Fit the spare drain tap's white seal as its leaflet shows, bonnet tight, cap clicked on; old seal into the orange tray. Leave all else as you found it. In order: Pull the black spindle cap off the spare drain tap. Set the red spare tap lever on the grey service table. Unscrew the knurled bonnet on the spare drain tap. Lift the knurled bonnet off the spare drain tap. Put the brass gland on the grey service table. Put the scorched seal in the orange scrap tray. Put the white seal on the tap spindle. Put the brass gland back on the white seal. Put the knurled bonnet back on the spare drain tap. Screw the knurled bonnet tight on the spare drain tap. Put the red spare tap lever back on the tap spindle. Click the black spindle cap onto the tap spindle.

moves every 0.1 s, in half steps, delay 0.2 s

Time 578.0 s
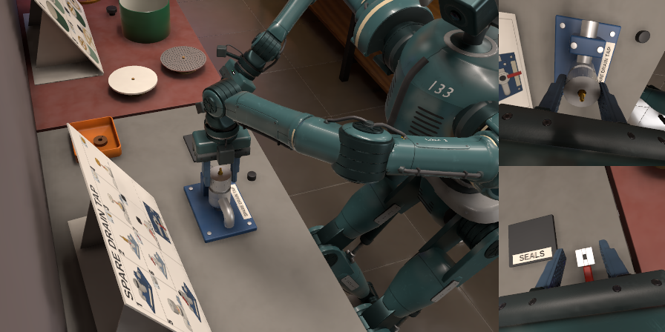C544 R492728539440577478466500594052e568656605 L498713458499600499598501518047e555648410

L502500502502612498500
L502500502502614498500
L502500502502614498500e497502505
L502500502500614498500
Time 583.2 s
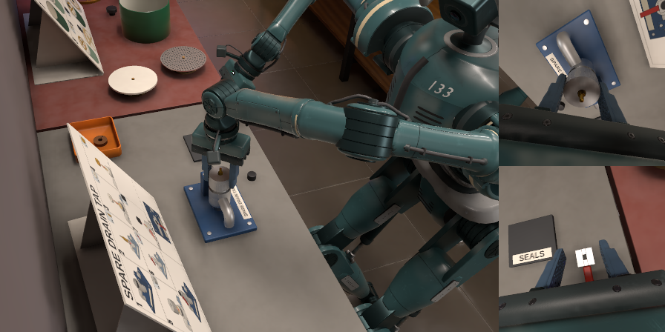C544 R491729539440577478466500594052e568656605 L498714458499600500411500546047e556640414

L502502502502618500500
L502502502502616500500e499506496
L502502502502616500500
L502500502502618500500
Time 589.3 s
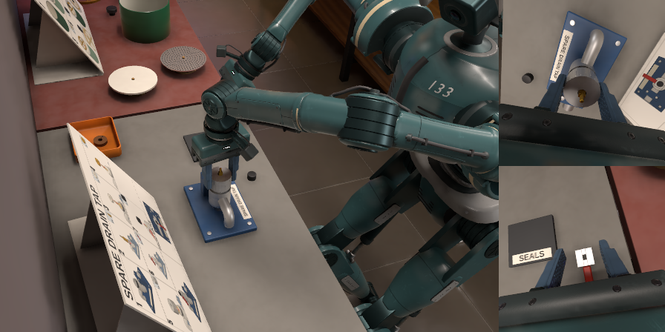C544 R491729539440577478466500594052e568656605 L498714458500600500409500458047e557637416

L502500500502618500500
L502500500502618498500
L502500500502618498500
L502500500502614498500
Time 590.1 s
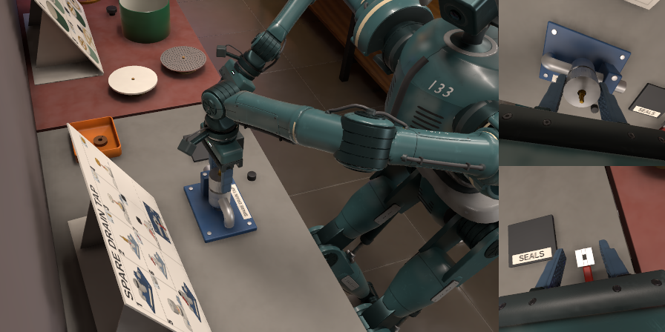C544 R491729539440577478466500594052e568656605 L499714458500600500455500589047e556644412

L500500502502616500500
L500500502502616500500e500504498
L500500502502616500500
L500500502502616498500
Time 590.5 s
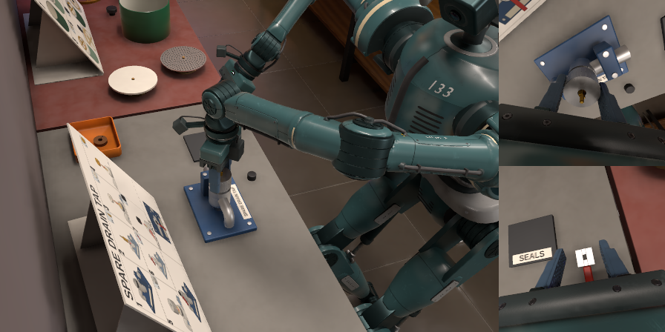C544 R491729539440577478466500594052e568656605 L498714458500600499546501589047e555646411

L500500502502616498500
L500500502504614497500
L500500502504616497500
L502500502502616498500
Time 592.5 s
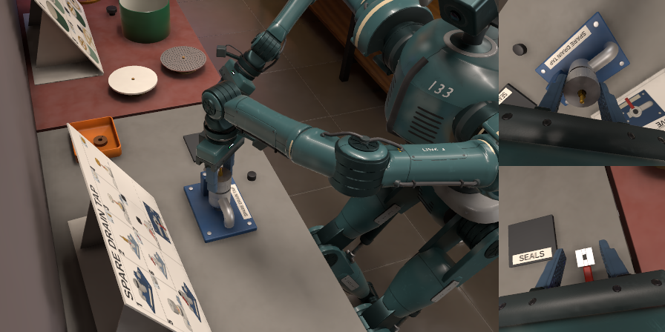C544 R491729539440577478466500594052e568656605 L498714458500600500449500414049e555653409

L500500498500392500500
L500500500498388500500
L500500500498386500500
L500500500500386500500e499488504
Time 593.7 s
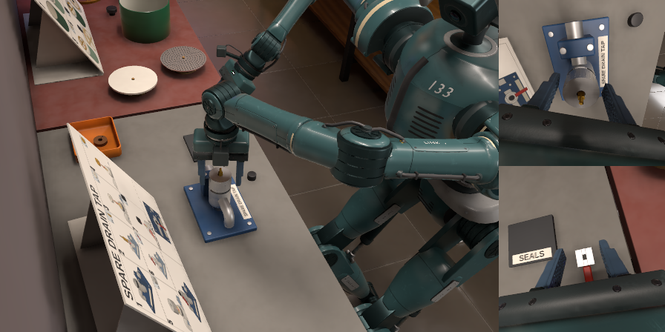C544 R491729539440577478466500594052e568656605 L499714458500600500599500511065e555649410

L500500500498388500500
L500500500498386500500
L500500500498388500500
L500500500500388500500
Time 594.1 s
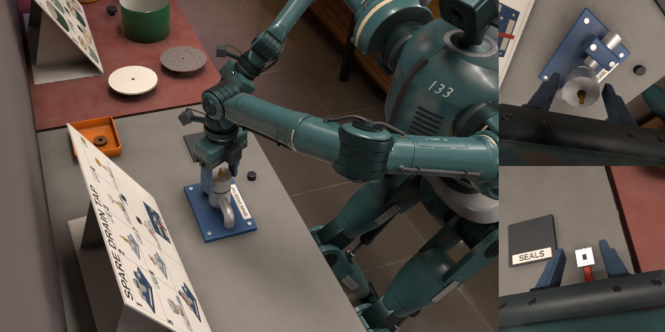C544 R491729539440577478466500594052e568656605 L499714458500600500561500580065e555647411

L500500500500388500500
L500500500498386500500e503482508
L500500500498388500500
L500500500498388500500
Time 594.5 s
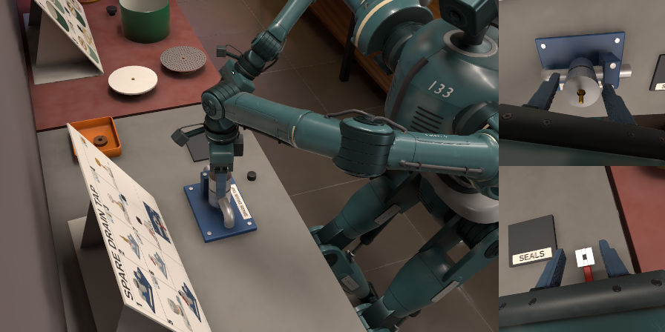C544 R491729539440577478466500594052e568656605 L499714458500600501484500599065e556645411

L500500500498388500500
L500500500498388500500
L500498500498388500500
L500500498498386500500
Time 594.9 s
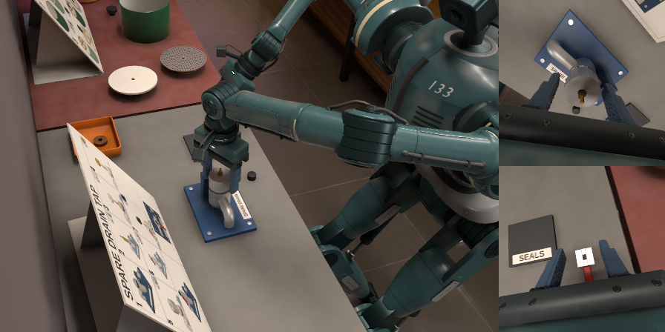C544 R491729539440577478466500594052e568656605 L499714458500600500418500557065e556642413

L500500500500386500500
L500500500500392500472
L500500500498428500500
L500500500
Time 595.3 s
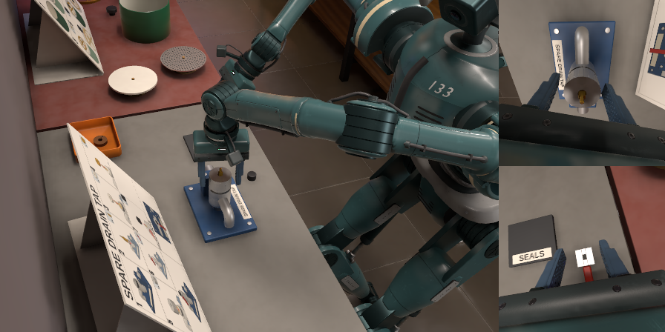C544 R491729539440577478466500594052e568656605 L499714458500600500402500479065e557639415

L500500500500534500500
L502500500502586500500
L502500500502612500500
L502500500502616498500e499510492
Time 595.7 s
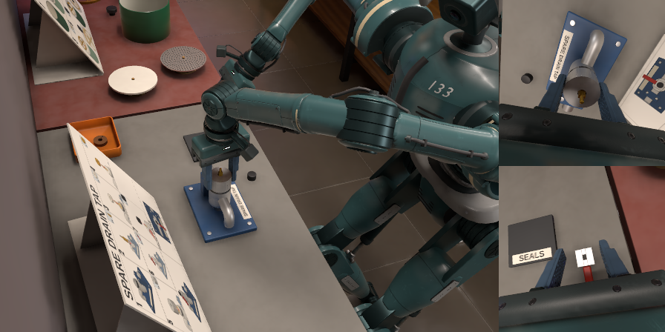C544 R491729539440577478466500594052e568656605 L498714458500600499409499458048e557638416

L502500500502614498500
L502500500502616498500
L502500500502616498500
L502500502502616498500
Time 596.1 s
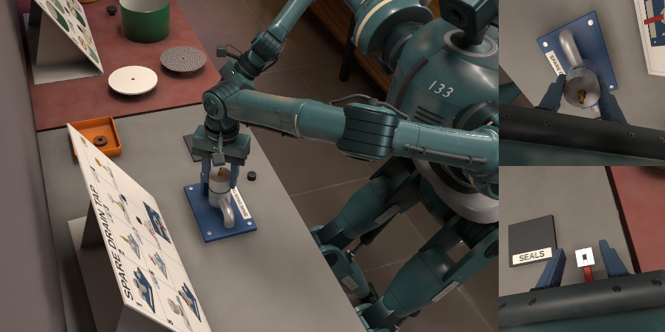C544 R491729539440577478466500594052e568656605 L498714458499600500407499537048e556640414

L502500502502616498500
L502500502500616498500
L500500502500616498500
L500500502502616498500
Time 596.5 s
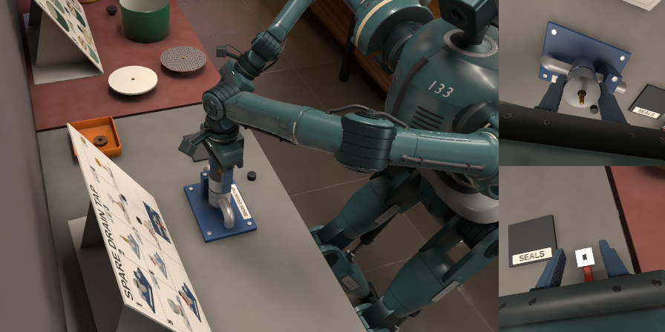C544 R491729539440577478466500594052e568656605 L498715458499600500464500593048e556644412

L500500502502616500500
L500500502502618500500
L500500502502616500500
L500500502502616500500
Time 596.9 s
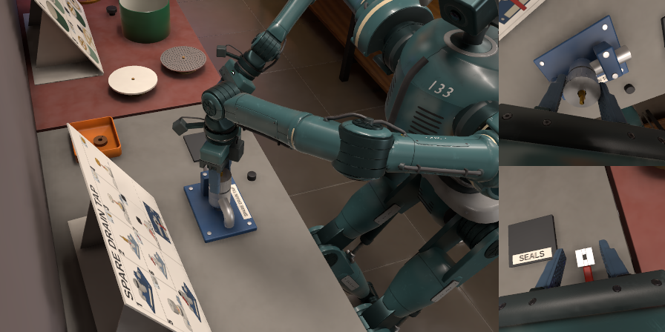C544 R491729539440577478466500594052e568656605 L498715458500600500545501589048e555647411

L500500502502616498500
L500500502504616497500e500502500
L502500502504616497500
L502500502502616498500
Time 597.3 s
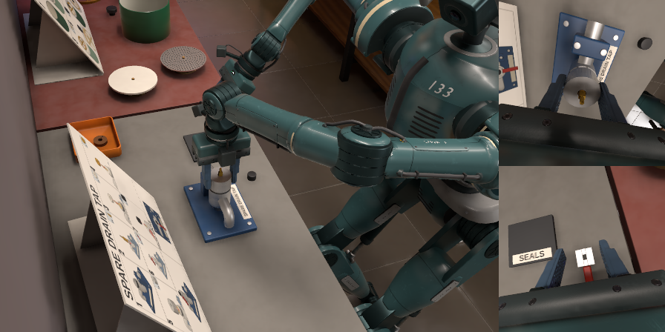C544 R491729539440577478466500594052e568656605 L498715458499600499596501527048e555649410

L502500502502616498500
L502500502502616498500
L502500502502616498500
L502500502500614498500
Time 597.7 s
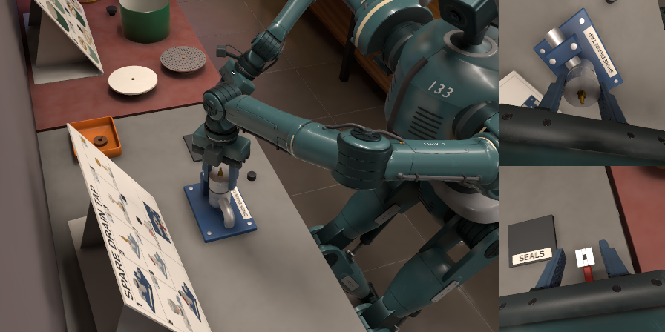C544 R491729539440577478466500594052e568656605 L498715458499600500590501456048e555650409

L502500502500616498500
L502500502500618498500
L502500502500618498500
L502500502500608498500
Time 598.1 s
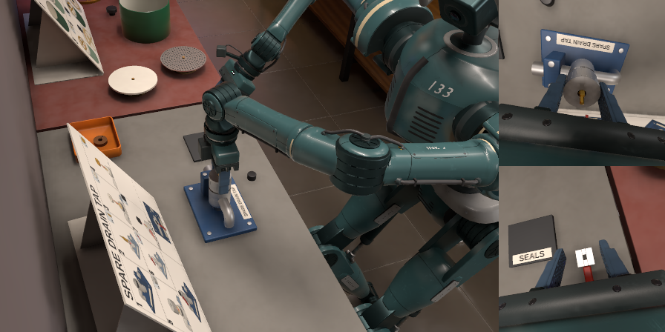C544 R491729539440577478466500594052e568656605 L498715458499600500518500402048e555652409

L502500502500570498500
hold
hold
hold
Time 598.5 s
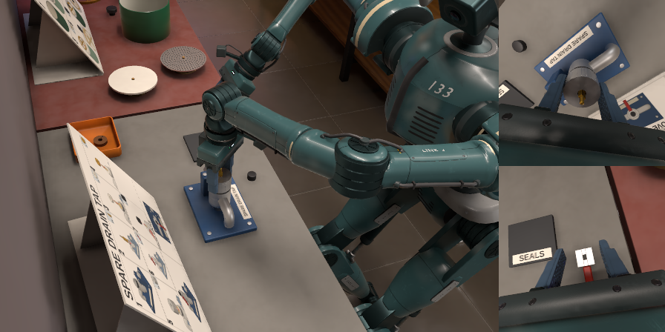C544 R491729539440577478466500594052e568656605 L498715458499600500449500414048e555654408

L502498502500488498518
L502498502500472498500
L500500500500436500500
L500502498500404500500
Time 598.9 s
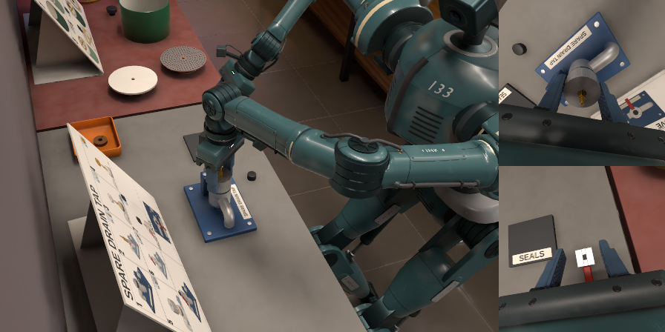C544 R491729539440577478466500594052e568656605 L499715458500600500449500414053e555654409

L500500498498388500500
L500498498498384500500e499488504
L500500500498386500500
L500500500500386500500
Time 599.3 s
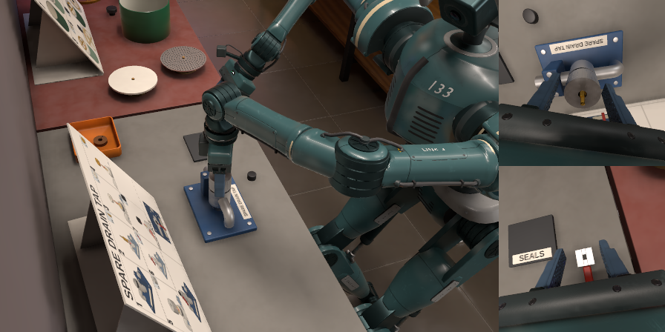C544 R491729539440577478466500594052e568656605 L499715458500600500507500400066e555653409

L500500500500384500500
L500500500498386500500
L500500500498386500500
L500500500498386500500e503484504
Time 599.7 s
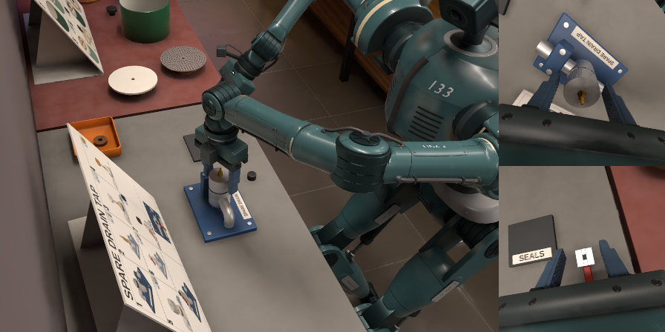C544 R491729539440577478466500594052e568656605 L499715458500600500578500438066e555651409

L500500500500386500500
L500500502500386500500
L500500500498384500500
L500500500498384500500
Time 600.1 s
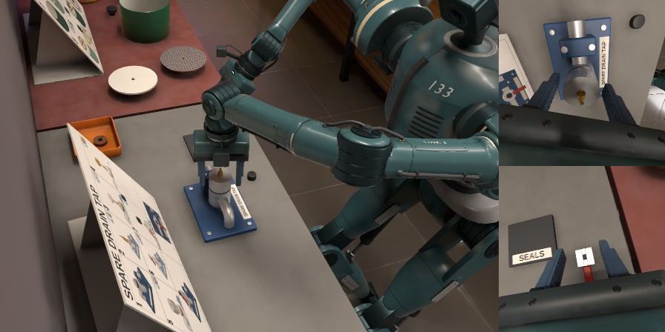C544 R491729539440577478466500594052e568656605 L499715458500600500600500504066e555649410

L500500500498384500500
L500500500498384500500
L500500500498384500500
L500500500498384500500
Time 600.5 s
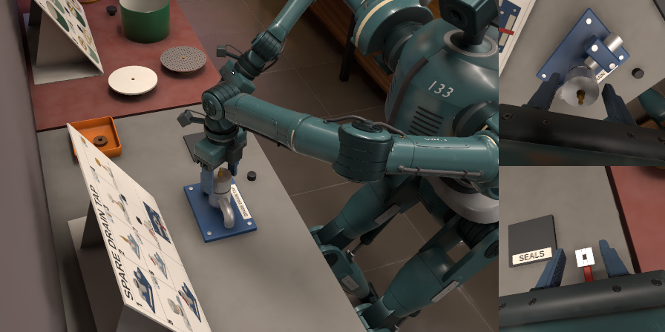C544 R491729539440577478466500594052e568656605 L499715458500600500556500583066e555647411

L500500498498386500500
L500498500498392502472
L500498500500426500500e503484506
L500500500500470500460
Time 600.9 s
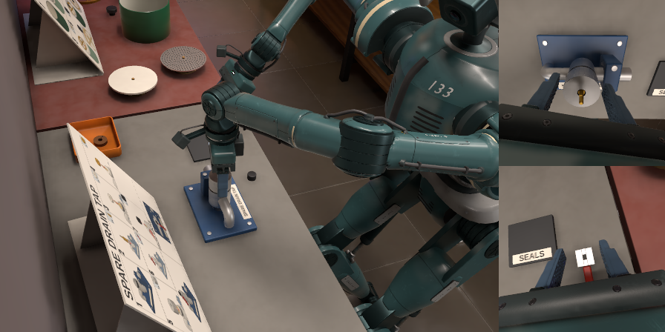C544 R491729539440577478466500594052e568656605 L499715458500600500477500597066e556645412

L500500500500530500460
L500500500500580500490
L500500500500604500490
L500500500502608500490
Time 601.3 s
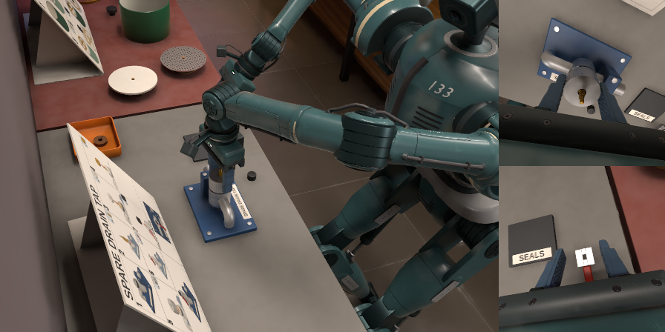C544 R492729539440577478466500594052e568656605 L499715458500600500454500589047e556643412

L500500500502608500500
L500500502502610500500
L500500502502610498500
L500500502502608498500
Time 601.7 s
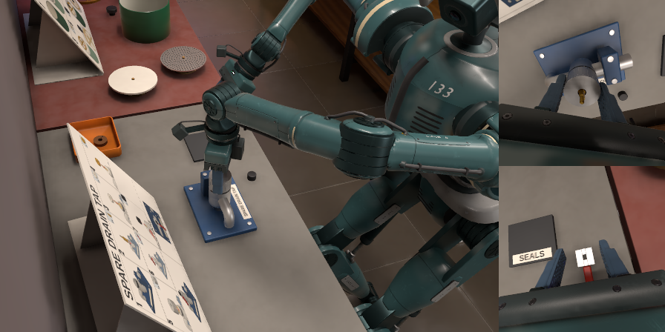C544 R491729539440577478466500594052e568656605 L499715458500600500527501596047e556646411

L500500502502608498500
L501500504504610497500
L501500504504608497500
L501500504504608497500
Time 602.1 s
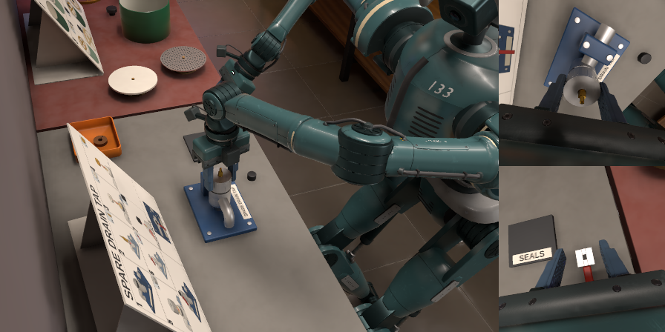C544 R491729539440577478466500594052e568656605 L499715457499600499587501549047e555648410

L501500504502608498500
L503500504502608498500e498502502
L503500504502608498500
L503500504502612498500
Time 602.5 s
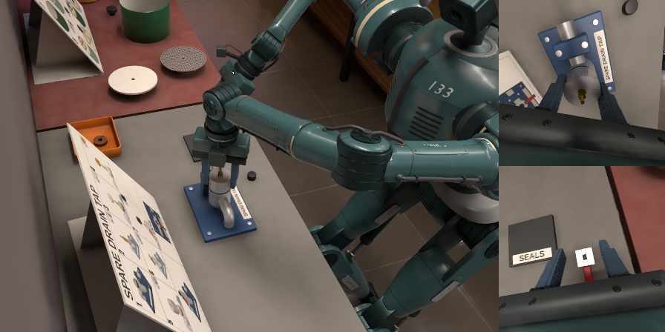C544 R491729539440577478466500594052e568656605 L498715457499600500598501483047e555651409

L500500500500612498500
L500500502500604498500
L500500502500568500500
L500500502500528500500
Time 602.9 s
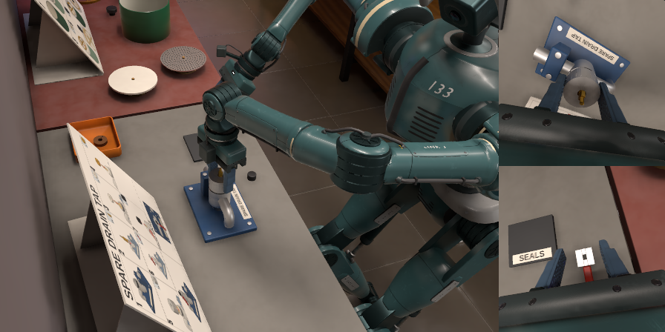C544 R492728539440577478466500594052e568656605 L499715458500600500551500414047e555652409

hold
hold
R502512502 L498500500500502500516
R504524501
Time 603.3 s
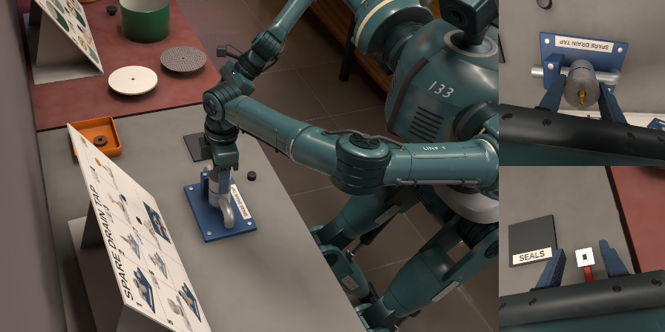C544 R492728539440577478466500594052e568656605 L499715458500600500524500403047e555652409

R504532501
R502528502502498498460
R500518502502498500460
R500508500500500500460
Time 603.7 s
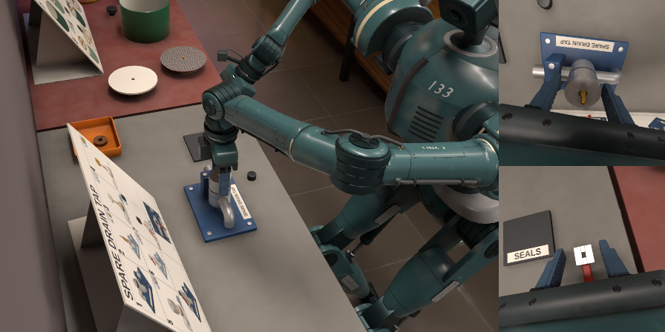C544 R492733539440577478466500594052e567658605 L498715458500600500523500403063e555652409

R500504500500500500460
R500502500500500500466
hold
hold
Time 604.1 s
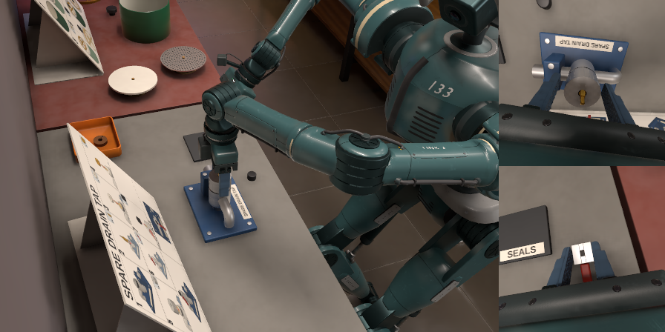C544 R492735539440577478466500594030e566659604 L499715458500600500523500403063e555652409

hold
R500498500 L500498500
R501482496 L500480500
R500464488 L502458500
R502448463 L507434491502498502500
R504442439 L514424477503496506500
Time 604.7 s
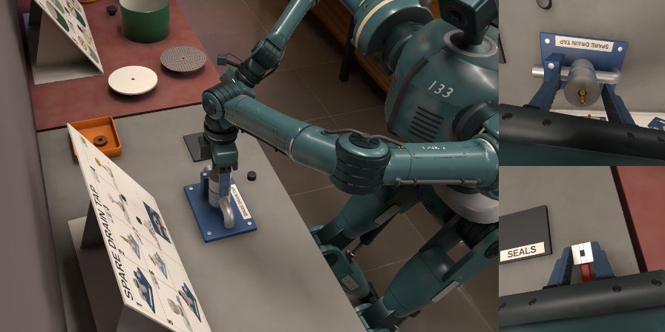C544 R492735539440577478466500594029e567658605 L499714458500600500523500403063e555652409

R508442415 L528440453509490515500
R509446407 L547466429516482522503
R508448403 L556482413518478525500
R506450404e422556446 L558484411518480525500e591488365
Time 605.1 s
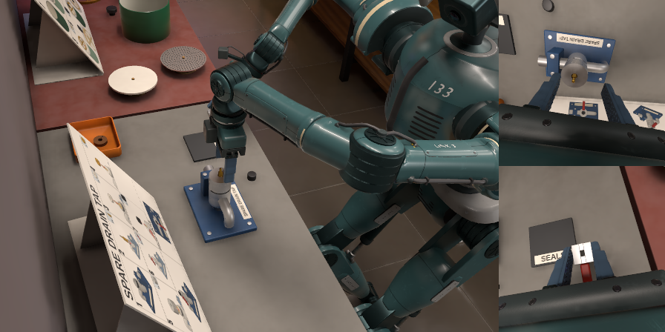C544 R493723528440577478465500594029e563662603 L502700453494600503526504404063e559644399

R506450406e415548431 L559482415518480525500
R506448404 L558482413518478525500
R508450403 L558482413518478525500
R508452403 L556482413518480525503
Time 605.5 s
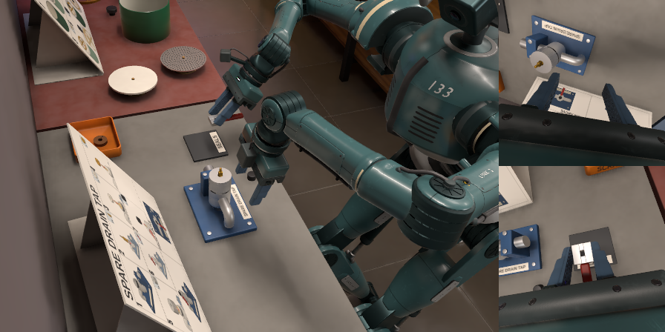C544 R494712507440577478465500594029e547674592 L513696435474596514538523410066e577642371

R508458401 L555482416516480524500
R509462397 L551482420516482524500
R509472395 L540486438513486518500
R507480395e457496388 L527492457508490511500
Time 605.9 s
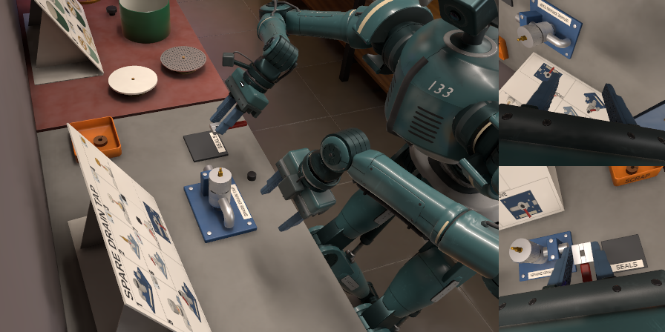C544 R496702487440577478465500594029e530681571 L525692417454586520545542421066e603647352

R506494404e469490400 L513496480505494505500
R508504415e477478423 L505498493
R505518444e488486453
R502526473
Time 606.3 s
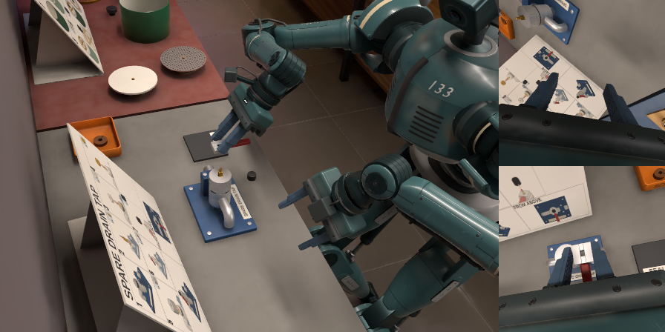C544 R498698465440577479466499594029e520680548 L532690407444580522546552428069e620651347

R501522492
hold
hold
hold
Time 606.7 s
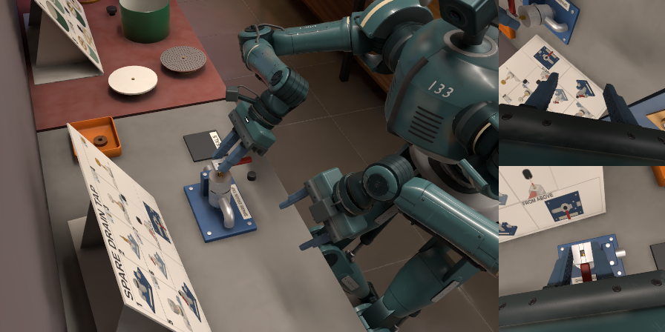C544 R498702458440577478465500594029e519680541 L532690407444580522546552428069e620651347

R500502500500498500500
R500508500
R500520500
R500528500
R500520500
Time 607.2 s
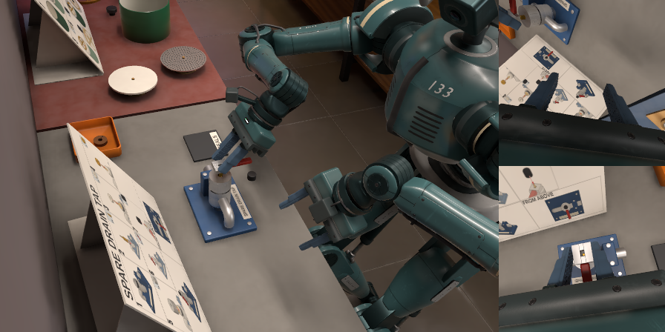C544 R498703458440577478465500594029e519680542 L532690407444580522546552428069e620651347

hold
hold
R500506500
R500498500
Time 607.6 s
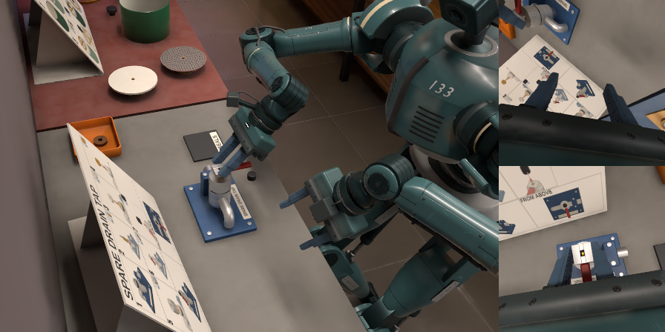C544 R498705458439576477465500594029e519681542 L532689407444580522546552428069e620651347

R500498502
hold
R500506502
R500512500
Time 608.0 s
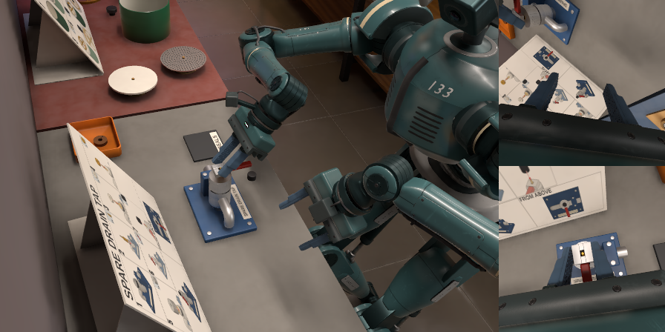C544 R498705458440577478465500594029e519681542 L532690407444580522546552428069e620651347

R500510500
hold
hold
R502506500
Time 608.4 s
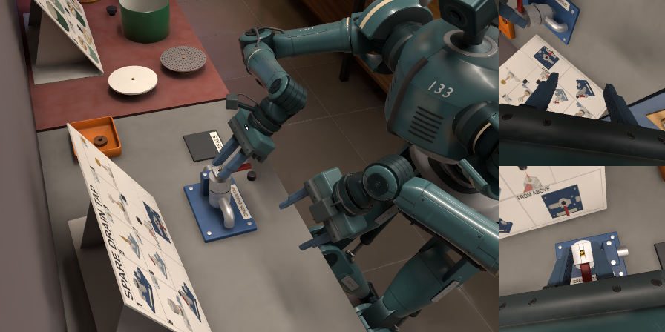C544 R498707458440577478465500594029e520682542 L532690407444580522546552428069e620651347

R500510500
R500508500
R500506500
hold
R500506500500500498515
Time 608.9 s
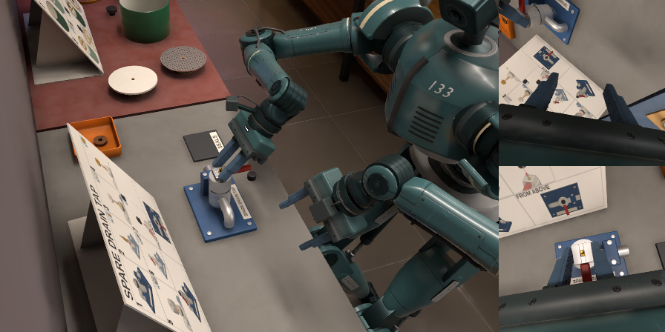C544 R499708458440577477465500594029e520683543 L532689407444580522546552428069e620651347

hold
R498504500500500500500
hold
R500498500
R500482502
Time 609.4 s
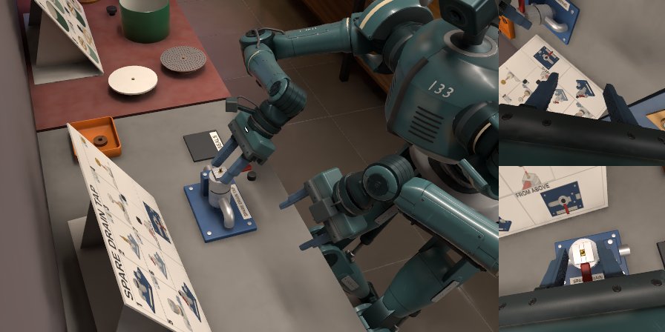C544 R499708458440577477465500593044e520683543 L532690407444580522546552428069e620651347

R503460504500498500500
R516442522500490500500
R532438545500482500500
R546456565500472500500
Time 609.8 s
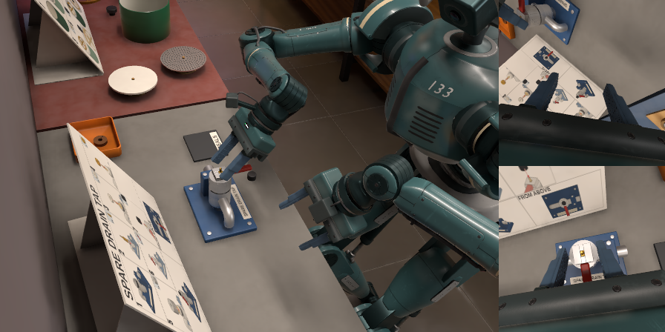C544 R499705458440577477464500593044e519681543 L532690407444580522546552428069e620651347

R553486574500466500500 L500500500
R548524569500462500500
R542554556502462500500
R533582541502464498500
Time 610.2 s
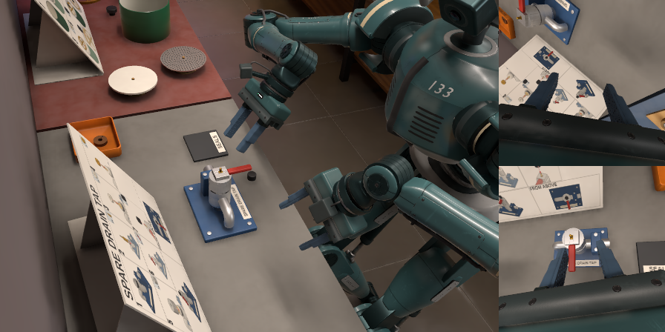C544 R507696470445577467448500585044e522677558 L532690407444580523546552428069e620651347

R526598532502466498500
R521604527500468500500
R516596522500472500500e547500553
R511576516500482500500e532500533
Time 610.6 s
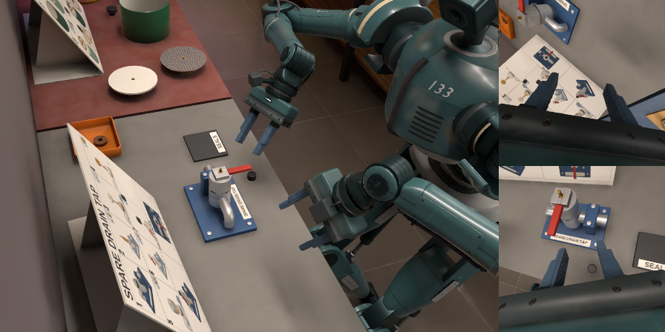C544 R514711479456578454428500569044e535681579 L532690407444580523546552428069e620651347

R506552509500490500500
R503528504
hold
hold
